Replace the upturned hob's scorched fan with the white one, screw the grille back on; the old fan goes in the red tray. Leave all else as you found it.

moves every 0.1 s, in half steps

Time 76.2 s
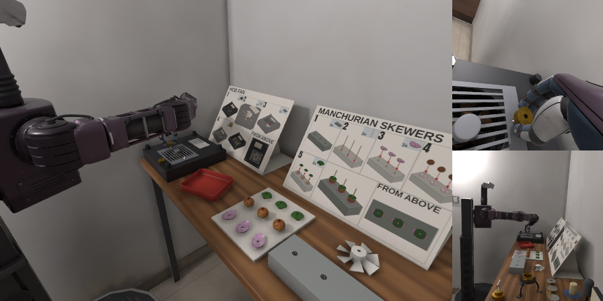C526 R433603484501600500400501508020t511523604i521555606m505556605r492536547l482535543e458552420

R487484478500528500500
R483492470500536500500
R481496470500536500500
R478498471500536500500
R478498471500538500500
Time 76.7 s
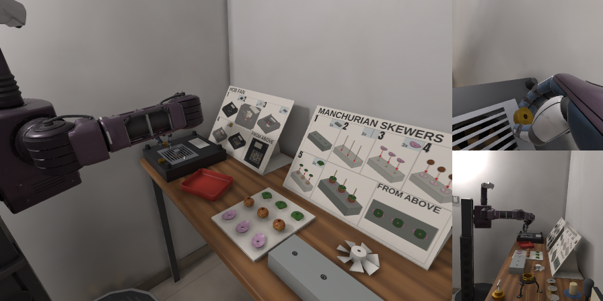C526 R429601478501600500407501536020t512522604i520555605m505555605r492536547l482535543e469547410

R481498470502538501500
R481498470502536501500e519462472
R479500472499536502500e510452479
R478500471500538500500e504446483
R478502471500538500500e496444489
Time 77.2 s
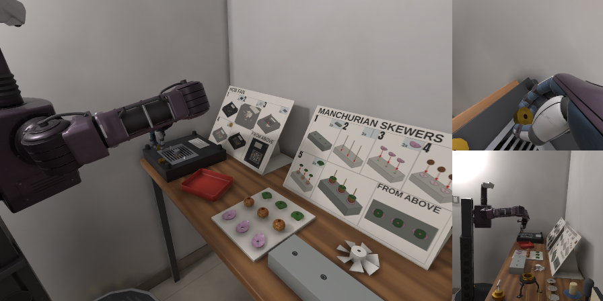C526 R424601470501600500424501565020t512522604i520555605m505555605r492536547l482535543e474536402

R481506470500536500500e488440495
R484522476499528502500e487462502
R487534484499520502500e495498506
R491530492e502518504
R495518496500504500500e506520500
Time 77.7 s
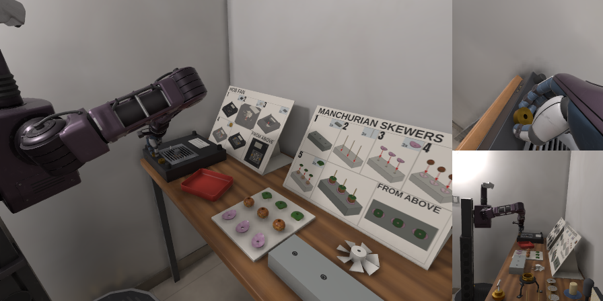C526 R421607465500600500440500580020t512522604i520555605m505555605r492536547l482535543e472530403

Re504512498
hold
hold
Rt501506499i500497499m500497499
Rt500501500i500500501m500499500
